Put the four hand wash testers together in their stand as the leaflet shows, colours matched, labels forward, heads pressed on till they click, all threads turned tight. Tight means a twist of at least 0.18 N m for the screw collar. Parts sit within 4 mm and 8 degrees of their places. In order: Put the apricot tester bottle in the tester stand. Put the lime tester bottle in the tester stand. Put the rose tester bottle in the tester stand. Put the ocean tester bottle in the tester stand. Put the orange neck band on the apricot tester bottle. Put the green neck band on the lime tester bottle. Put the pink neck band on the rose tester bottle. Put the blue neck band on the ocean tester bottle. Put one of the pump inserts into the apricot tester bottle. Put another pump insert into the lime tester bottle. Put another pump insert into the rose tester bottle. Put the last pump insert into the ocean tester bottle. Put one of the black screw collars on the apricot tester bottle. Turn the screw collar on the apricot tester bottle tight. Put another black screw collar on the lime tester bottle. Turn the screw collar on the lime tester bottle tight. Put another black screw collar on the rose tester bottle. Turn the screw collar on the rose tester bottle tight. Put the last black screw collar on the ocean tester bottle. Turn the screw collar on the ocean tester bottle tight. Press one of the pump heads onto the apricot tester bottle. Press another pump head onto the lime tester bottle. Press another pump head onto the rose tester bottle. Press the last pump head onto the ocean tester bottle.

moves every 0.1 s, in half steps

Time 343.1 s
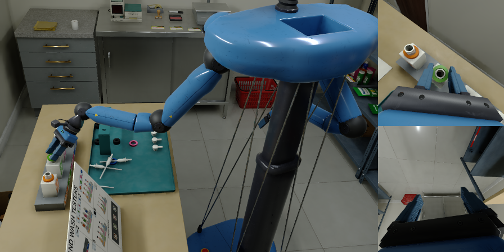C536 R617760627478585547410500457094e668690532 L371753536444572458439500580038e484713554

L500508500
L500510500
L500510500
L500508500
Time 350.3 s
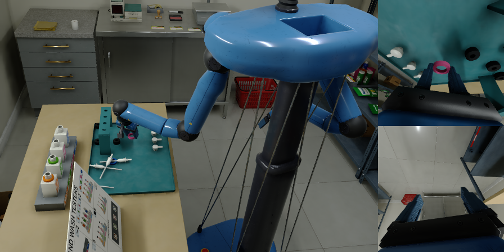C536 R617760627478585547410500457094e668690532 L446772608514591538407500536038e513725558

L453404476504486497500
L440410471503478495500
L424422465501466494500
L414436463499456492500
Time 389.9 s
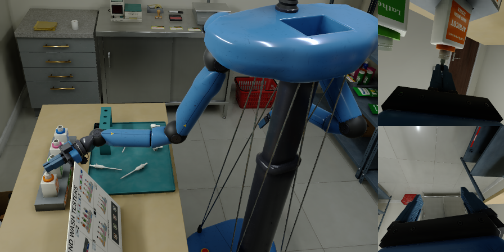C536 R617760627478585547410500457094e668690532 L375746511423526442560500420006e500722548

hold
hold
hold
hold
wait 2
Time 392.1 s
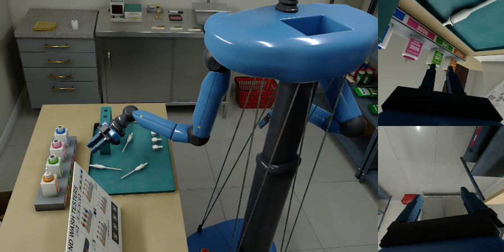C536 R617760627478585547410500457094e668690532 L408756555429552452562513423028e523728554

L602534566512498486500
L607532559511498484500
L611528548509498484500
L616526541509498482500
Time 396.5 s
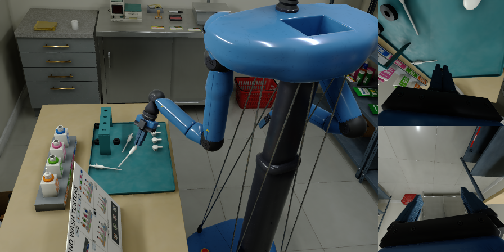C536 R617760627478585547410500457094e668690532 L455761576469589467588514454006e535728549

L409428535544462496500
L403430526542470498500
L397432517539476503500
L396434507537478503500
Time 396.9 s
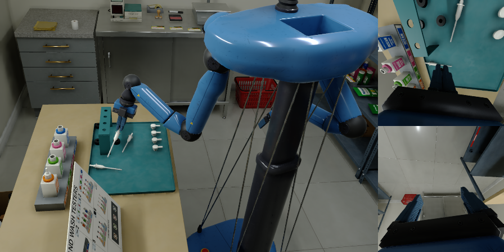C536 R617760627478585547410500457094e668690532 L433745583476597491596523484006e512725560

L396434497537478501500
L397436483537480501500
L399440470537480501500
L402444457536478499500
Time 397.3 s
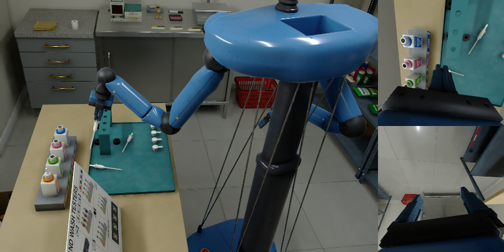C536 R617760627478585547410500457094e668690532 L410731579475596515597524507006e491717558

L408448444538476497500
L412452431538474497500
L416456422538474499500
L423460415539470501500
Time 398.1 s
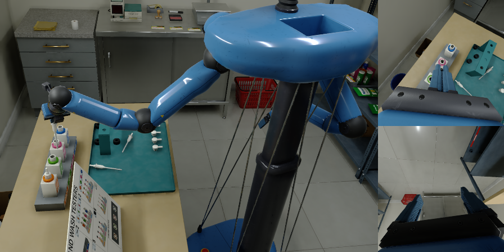C536 R617759627478585547410500457094e668690532 L376713545462576553584504554006e469699533

L476504449517484503500
L489516474509492502500
L497520493
L500516500
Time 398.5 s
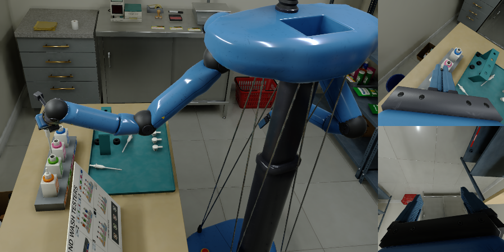C536 R617759627478585547410500457094e668690532 L373715538457571556579500561006e470698529

L500508502
hold
hold
hold
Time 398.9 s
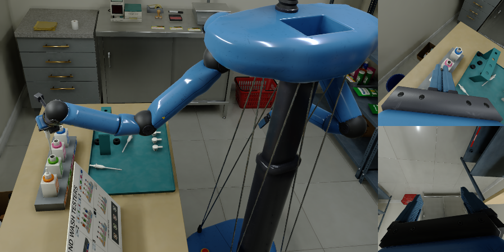C536 R617760627478585547410500457094e668690532 L372716538457571556579500561006e470699529

L504502497502500500500
L507504497504500501500
L506506497
L502508500
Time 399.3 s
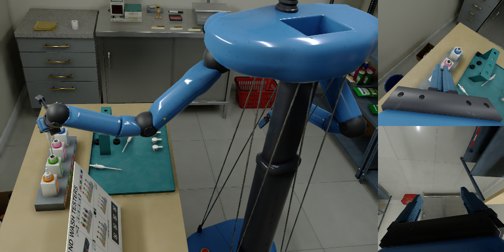C536 R617760627478585547410500457094e668690532 L373717538456570557579500561006e471700529

L500524500
L500546500
L500560500
L500564500
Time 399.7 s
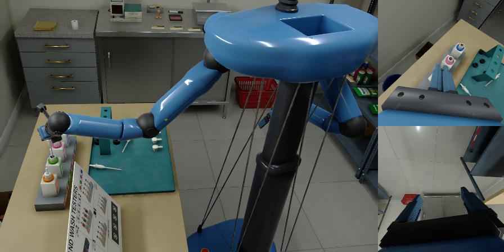C536 R617760627478585547410500457094e668690532 L373728538457569557579499561006e473701529

L500560500
L500552500
L500542500
L502534500
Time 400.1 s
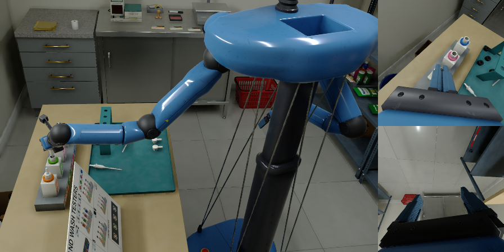C536 R617759627478585547410500457094e668690532 L373738538457569557579500561006e474703530

L502530500
L500526500
L500524500
L500524500
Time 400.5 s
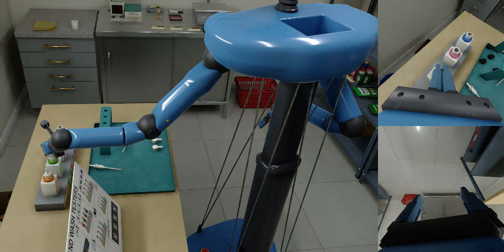C536 R617760627478585547410500457094e668690532 L373745538457570557579500561006e475703530

L500520500
L500514500
L502510500
L500506500
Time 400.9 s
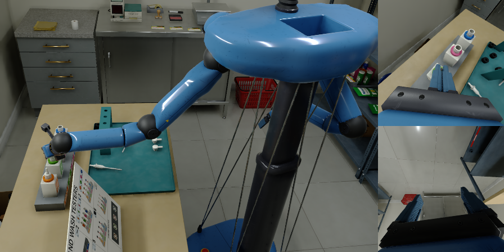C536 R617760627478585547410500457094e668690532 L373748538456570557579500561006e475703530

L500502500
hold
hold
L500500500500498500514
hold
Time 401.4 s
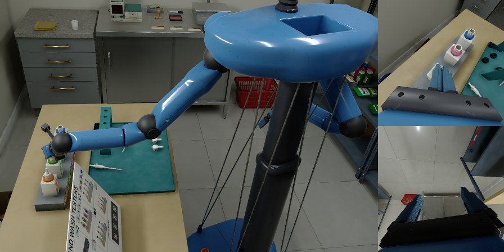C536 R617760627478585547410500457094e668690532 L373749538456570557579500561006e475703530

hold
hold
hold
hold
hold
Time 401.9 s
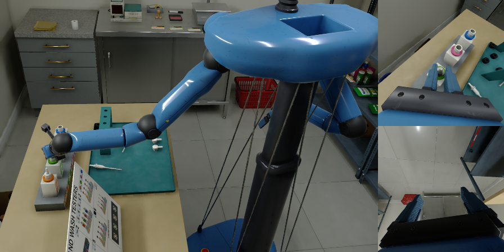C536 R617760627478585547410500457094e668690532 L373749538456570557579500562020e475703530

hold
L500486500500502500508
L500472500
L500466502
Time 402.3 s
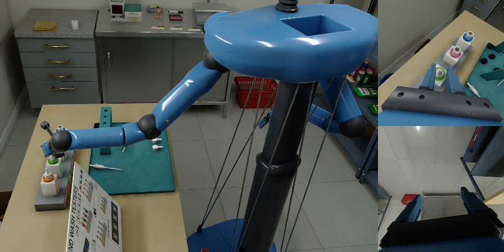C536 R617759627478585547410500457094e668690532 L373745538456570557579500561028e475703530

L504470509498502498500
L510478522495506497500
L516488534495510495500
L522500541493514493500
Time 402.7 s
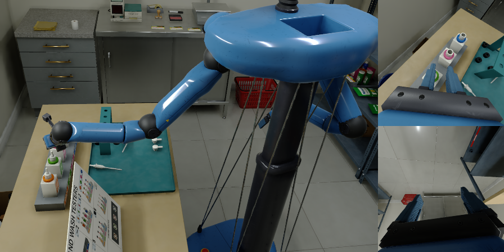C536 R617760627478585547410500457094e668690532 L376741542460572557582500558028e475704532

L527508548492516491500
L535516559490520490500
L543520567486524488500
L554524580479526486500
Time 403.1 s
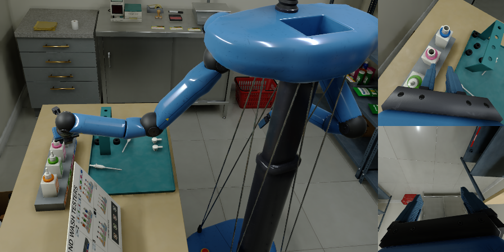C536 R617759627478585547410500457094e668690532 L383744555475580555589498545028e476706538

L561526588474528482500
L568526593468528480500
L570522593462526481500
L571520588456524484500
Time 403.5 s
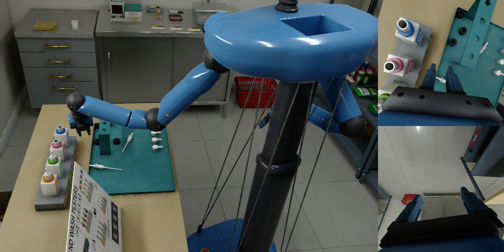C536 R617760627478585547410500457094e668690532 L400750577499595532597493524028e479710551

L571516584449522487500
L568508583444520496500
L566502581442520505500
L566498581441520511500
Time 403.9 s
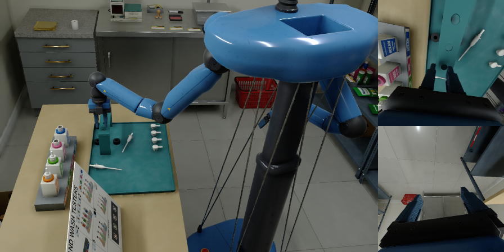C536 R617759627478585547410500457094e668690532 L415752596500599489599501511028e485712569

L564496584444522517500
L564504584452524515500
L564516584461522511500
L562532582472520503500
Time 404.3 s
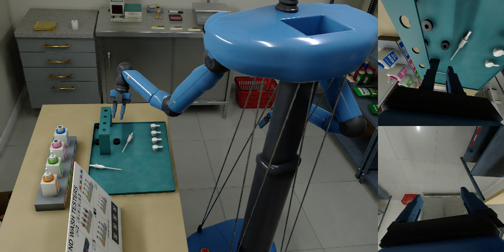C536 R617760627478585547410500457094e668690532 L430754615486589458599511491028e496712584

L561546578480518493500
L559554566488514488500
L553554553493510487500
L538552531498508488500
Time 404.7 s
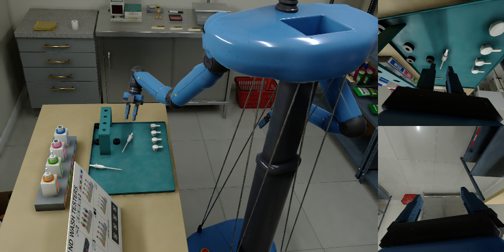C536 R617760627478585547410500457094e668690532 L441765627488586451598503481028e499709594

L525548514499504492500
L513538502
L501524496
L499514496
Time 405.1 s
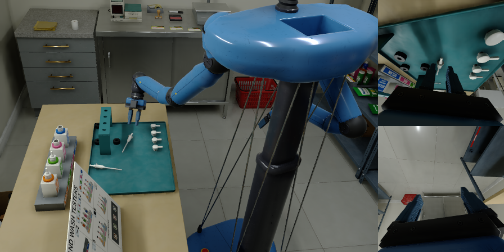C536 R617760627478585547410500457094e668690532 L445773628490586450598500479028e499708596

L500506498
hold
hold
L499514496
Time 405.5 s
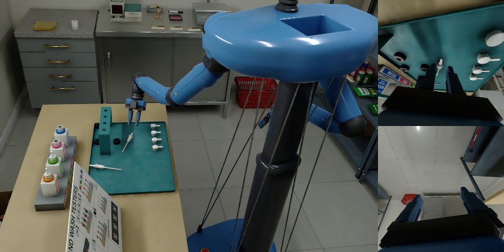C536 R617760627478585547410500457094e668690532 L445774628490586450598500479028e499708596

L498528490
L498534488500502500500
L498534490
L499530492
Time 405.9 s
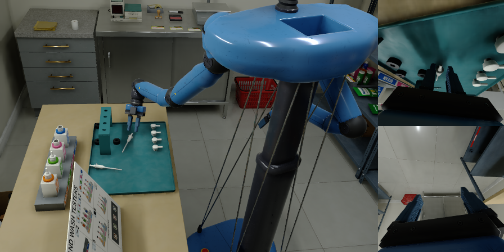C536 R617759627478585547410500457094e668690532 L444781626489586450598500478028e498708595

L499522492
L499516494
L499510496
hold
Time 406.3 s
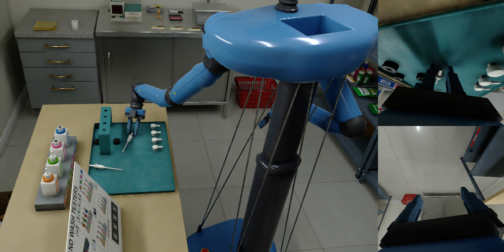C536 R617760627478585547410500457094e668690532 L444785625489586450598500479028e498707596

L500502500
hold
hold
L500498500500500500472
hold
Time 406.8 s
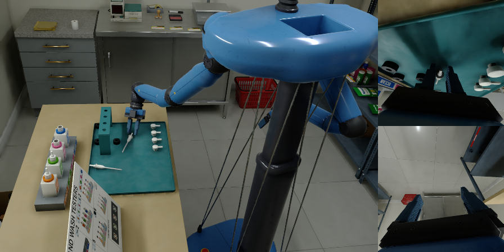C536 R617760627478585547410500457094e668690532 L444785625489586450598500479028e497707596

hold
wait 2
L500500500
hold
hold
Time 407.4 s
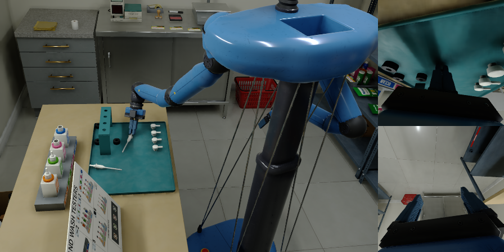C536 R617760627478585547410500457094e668690532 L444785625489586450598500479006e497707596

L498468500
L493434497501498504500
L478414480500492510500
L462408460499484516500
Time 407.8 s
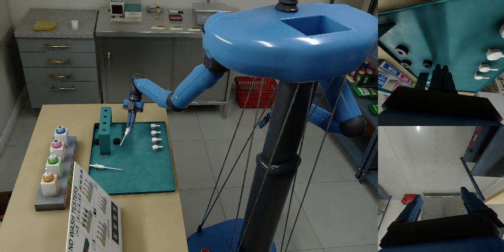C536 R617760627478585547410500457094e668690532 L440771622487586451598505483006e500711591

L451410444502474522500
L443414435505470526500
L437420433517468523500
L431426436530468521500
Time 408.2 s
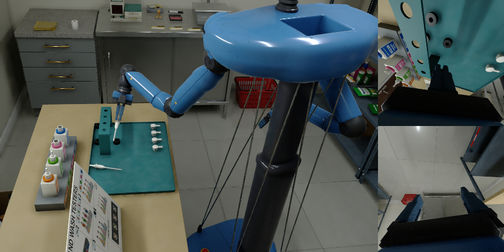C536 R617760627478585547410500457094e668690532 L429754610483587454598521503006e498714584

L432438440545470512500
L435450445556474504500
L434458449561478499500
L432458454565482498500
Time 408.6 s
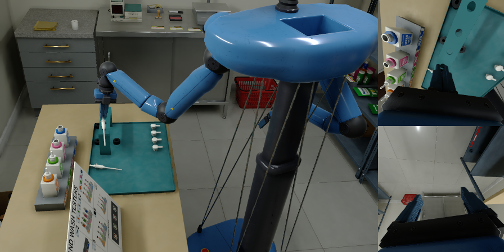C536 R617760627478585547410500457094e668690532 L412741597486599495593515534006e490714572

L426452451565484502500
L419446448565484508500
L416440444563484513500
L416436442562484515500
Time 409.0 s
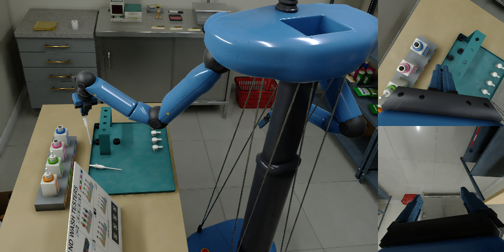C536 R617760627478585547410500457094e668690532 L397731586479591535588502548006e481711557

L416434440554486518500
L415434439545486522500
L422442441535486524500
L431452446525488524500
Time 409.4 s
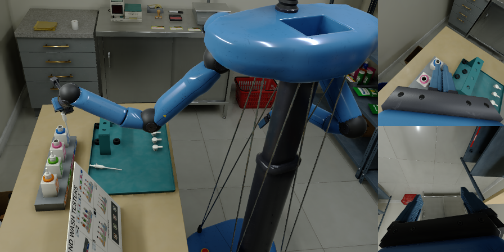C536 R617759627478585547410500457094e668690532 L378717573462569561583496556006e474706544

L443468454518490521500
L458488463513490516500
L478506480506494509500
L495518495
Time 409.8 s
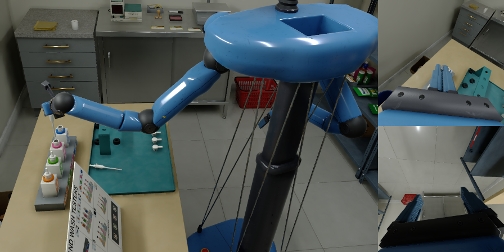C536 R617759627478585547410500457094e668690532 L369713564450558565579499561006e473704539

L500516502
L501508504
L500502502
hold
hold
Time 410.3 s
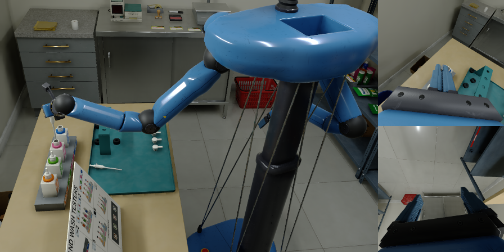C536 R617760627478585547410500457094e668690532 L369715565450558565579500561006e473704540

L504502497500500502500
L507504495503500504500
L505504495
L502506498
